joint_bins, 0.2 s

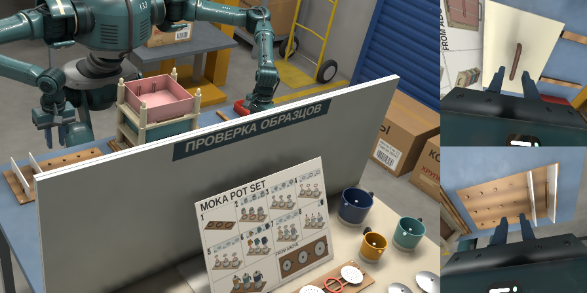R joints 87 81 -94 124 -94 84 -136, 349 -339 121, 0 1 -100, 0 -100 -1, 26. L joints 93 50 -106 85 93 -76 -55, 517 302 94, 1 0 -100, -100 -1 -1, 36. Torso joints 358. Base. Camera 1571 -776 1067, -61 54 -58, 58 80 14

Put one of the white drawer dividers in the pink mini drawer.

118 140 124 115 122 115 104 59 128 128 128 128 128 128 128 84 128 128 128 128
